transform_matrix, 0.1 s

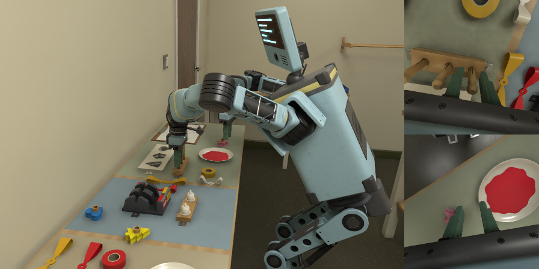R 406 11 78, 0 -1 -100, 0 100 -1, 30. L 490 321 49, -1 1 -100, -26 97 1, 30. Base. Camera -82 1304 575, 41 -85 -34, -90 -44 2
right matrix: -1.000 -0.001 -0.002 0.406 -0.001 1.000 -0.005 0.011 0.002 -0.005 -1.000 0.078; gripper: 0.030
left matrix: -0.967 -0.256 -0.006 0.490 -0.256 0.967 0.011 0.321 0.003 0.013 -1.000 0.049; gripper: 0.030
base: 0.000 0.000 0.000

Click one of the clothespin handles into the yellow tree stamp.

right matrix: -1.000 -0.002 0.000 0.406 -0.002 1.000 -0.004 0.011 0.000 -0.004 -1.000 0.078
left matrix: -0.969 -0.248 -0.006 0.490 -0.248 0.969 0.011 0.321 0.003 0.013 -1.000 0.050; gripper: 0.000
